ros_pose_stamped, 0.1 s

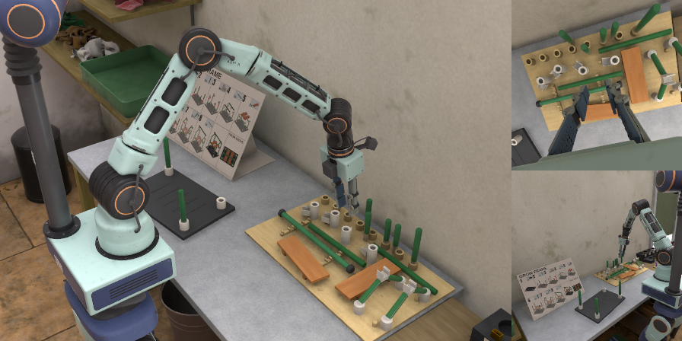R 558 -186 1038, 20 0 -98, 1 -100 0, 34. Base. Camera -367 -1116 2012, 47 68 -56, 82 -57 -1
pose: {position: {x: 0.5584, y: -0.1864, z: 1.0383}, orientation: {x: -0.995, y: -0.003, z: -0.098, w: 0.001}}
gripper: {position: 0.0342}
base: {forward: 0.0000, left: 0.0000, turn_left: 0.000}

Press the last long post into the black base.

pose: {position: {x: 0.5920, y: -0.2277, z: 1.0361}, orientation: {x: -0.993, y: -0.001, z: -0.116, w: -0.003}}
base: {forward: 0.0000, left: -0.0001, turn_left: 0.000}
